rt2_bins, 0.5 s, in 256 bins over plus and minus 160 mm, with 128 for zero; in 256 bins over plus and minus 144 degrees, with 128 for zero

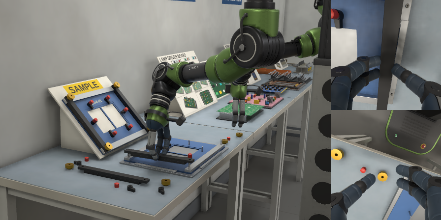R 231 -201 83, 0 0 -100, -42 91 1, 31, tips 0 -25 145, 12 24 147, -12 24 146. L 359 158 41, 1 -8 -100, -1 100 -8, 13, tips 0 16 144, 12 -14 146, -12 -14 146. Base. Camera -228 1308 468, 43 -88 -22, -89 -45 3

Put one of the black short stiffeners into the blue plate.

0 128 128 128 128 128 128 190 128 128 128 128 128 128 128 128 128 127 128 118 128 128 128 255 128 128 128 128 128 128 128 128 128 128 128 128
